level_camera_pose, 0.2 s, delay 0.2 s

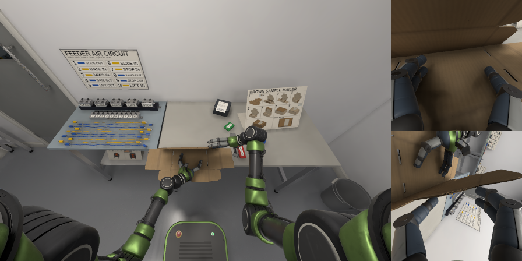R 95 675 422, -93 37 3, -35 -87 -35, 70, tips 0 -45 145, 12 43 147, -12 43 146. L -28 828 415, 23 29 93, 96 8 -26, 110, tips 0 63 145, 12 -63 146, -12 -64 146. Base. Head 0 52. Camera 1646, 0 79 62, 100 0 0
R524669355407537503465413465070t500500500i500500500m500500500 L493707354523529593596508474110t500500500i500500500m500500500 B500500500 E500500

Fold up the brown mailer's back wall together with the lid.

R526662378403522513475407474070t500501501m500501500 L493710353523531592596509473114t500509498m500509501
